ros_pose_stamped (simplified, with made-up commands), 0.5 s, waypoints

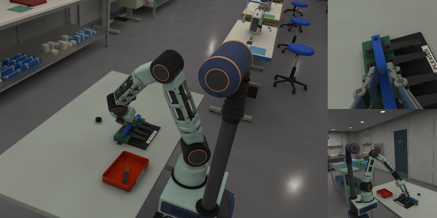R 401 -228 923, 1 -67 -74, -100 -1 0, 20. Base. Camera -122 1035 1828, 24 -83 -51, -93 -34 12
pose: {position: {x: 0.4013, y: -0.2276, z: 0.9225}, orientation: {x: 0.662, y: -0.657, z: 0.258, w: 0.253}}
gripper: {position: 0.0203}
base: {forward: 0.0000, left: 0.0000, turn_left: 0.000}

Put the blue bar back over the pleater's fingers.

pose: {position: {x: 0.4012, y: -0.2277, z: 0.9225}, orientation: {x: 0.662, y: -0.657, z: 0.258, w: 0.253}}
gripper: {position: 0.0365}
base: {forward: 0.0000, left: -0.0001, turn_left: 0.000}
